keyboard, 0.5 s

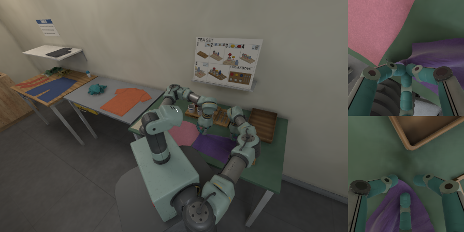R 330 873 706, 20 98 3, 0 4 -100, 30, tips 0 -23 147, 20 11 146, -21 10 147. L 92 784 699, -16 99 3, 86 13 50, 0, tips 0 8 143, 6 -4 142, -4 -1 140. Base. Camera 892, -8 66 75, 99 13 0

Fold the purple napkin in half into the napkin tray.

R> x1 middle 0 1 0 L> z26
